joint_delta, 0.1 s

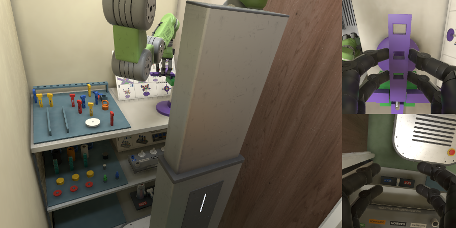R joints -4 -15 -5 82 155 88 58, 215 -187 665, -21 0 -98, -17 99 3, 50, tips 18 -33 147, 18 33 147, -18 33 147, -18 -33 147. L joints -41 11 70 27 124 140 -18, 468 -124 1071, 1 4 -100, 100 -6 1, 19, tips 18 17 145, 18 -18 146, -18 -18 146, -18 17 146. Torso joints 832. Base. Camera -535 404 1469, 74 -46 -49, -46 -88 13

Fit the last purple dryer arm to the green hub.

R500500500500500500500501i500500500m500500500r500499500 L500498491508506492507485t500478489i500534482m500533483r500467482 B500500500
